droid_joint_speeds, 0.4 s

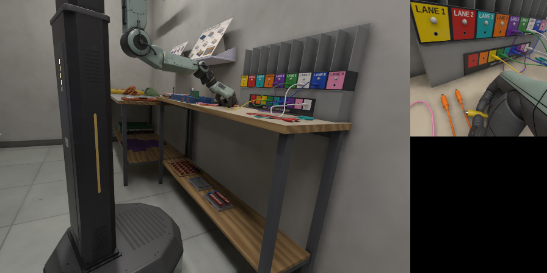R joints 4 -6 92 -29 -48 86, 583 -91 848, 46 19 -87, 37 -93 0, 0, tips 23 40 128, 25 66 130, 8 52 88, -13 48 79. Torso joints 791. Base. Camera -310 -827 934, 69 69 -23, 72 -69 7

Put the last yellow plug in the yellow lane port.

[0.00, -0.01, 0.07, 0.02, -0.06, -0.04, 1.00, -0.002, -0.003, 0.003, -0.002, 0.005, 0.005, 0.000, 0.000, -0.008, 0.000, 0.000, -0.009, 0.000, 0.000, 0.000, 0.000]
